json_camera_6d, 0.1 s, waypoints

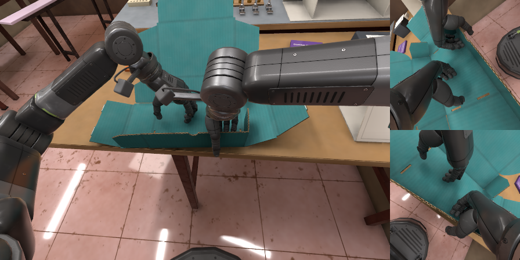R 52 29 476, 8 82 56, 5 -56 82, 31, tips 15 8 124, 21 54 125, 4 55 125, -12 55 122, -28 58 110. L -61 -37 528, -12 59 80, -99 -8 -9, 61, tips 15 -9 124, 21 -85 125, 4 -85 125, -12 -86 121, -28 -87 109. Base. Head 21 41. Camera 1202, -8 -59 -80
{"right": {"position": [0.052, 0.029, 0.476], "rotation": [-0.996, 0.036, 0.085, 0.050, -0.564, 0.824], "gripper": 0.031, "thumb": [0.015, 0.008, 0.124], "index": [0.021, 0.054, 0.125], "middle": [0.004, 0.055, 0.125], "ring": [-0.012, 0.055, 0.122], "little": [-0.028, 0.058, 0.110]}, "left": {"position": [-0.061, -0.037, 0.528], "rotation": [-0.013, 0.804, -0.594, -0.993, -0.082, -0.088], "gripper": 0.061, "thumb": [0.015, -0.009, 0.124], "index": [0.021, -0.085, 0.125], "middle": [0.004, -0.085, 0.125], "ring": [-0.012, -0.086, 0.121], "little": [-0.028, -0.087, 0.109]}, "base": [0.000, 0.000, 0.000], "head": [0.368, 0.716]}

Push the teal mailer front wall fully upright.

{"right": {"position": [0.053, 0.032, 0.478], "rotation": [-0.996, 0.037, 0.087, 0.051, -0.559, 0.827], "gripper": 0.026, "thumb": [0.015, 0.011, 0.124], "index": [0.021, 0.051, 0.125], "middle": [0.004, 0.051, 0.125], "ring": [-0.012, 0.052, 0.122], "little": [-0.027, 0.054, 0.109]}, "left": {"position": [-0.062, -0.033, 0.535], "rotation": [-0.012, 0.803, -0.596, -0.990, -0.095, -0.108], "gripper": 0.066, "thumb": [0.015, -0.008, 0.125], "index": [0.021, -0.093, 0.125], "middle": [0.004, -0.084, 0.125], "ring": [-0.012, -0.085, 0.121], "little": [-0.028, -0.087, 0.110]}, "base": [-0.001, -0.001, 0.000], "head": [0.365, 0.717]}
